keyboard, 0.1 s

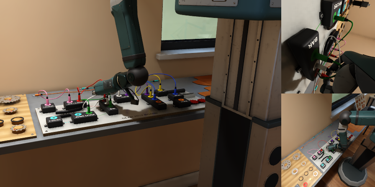R -143 362 1119, -13 50 86, -99 1 -16, 0, tips 18 36 106, 19 55 108, 6 45 63. Base. Camera 426, 1 31 95, 100 -2 0

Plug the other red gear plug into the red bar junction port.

> f1
